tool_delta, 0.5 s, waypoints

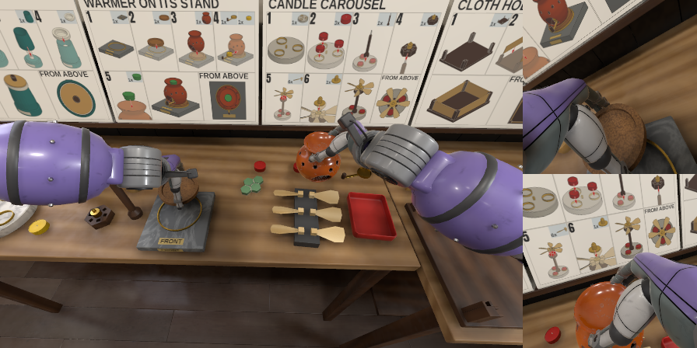R 145 356 404, -51 76 40, 57 -5 82, 65, tips 17 3 124, 20 78 125, 5 87 126, -13 89 122. L -219 478 383, -1 100 3, 21 4 -98, 96, tips 15 11 123, 21 -104 125, 4 -103 125, -12 -99 122. Base. Head 0 48. Camera 739, 0 74 67, 100 0 0

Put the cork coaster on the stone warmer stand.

R500500500500500500485t500531497i501483497m499487498r500496500 L496554508499500509488t499491502i500504501m500506501r500502500 B500500500 E500500
